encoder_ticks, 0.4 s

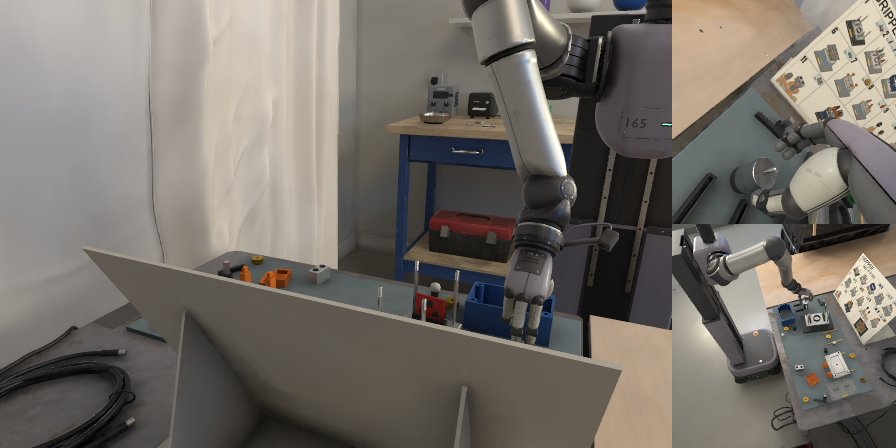R joints 118 18 17 117 27 41 -38, 473 -130 804, 0 -1 -100, 100 -9 0, 44, tips 12 11 105, 20 67 106, 6 68 105, -8 34 55. Torso joints 775. Base. Camera 1098 -103 1146, -85 -43 -31, -45 89 0
3386,2257,2238,3377,2353,2510,1614,44,12,11,105,20,67,106,6,68,105,-8,34,55,775,0,0,2048

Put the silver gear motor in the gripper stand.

3327,2256,2246,3340,2321,2524,1632,44,13,11,105,20,67,106,6,68,105,-8,34,54,775,0,0,2048
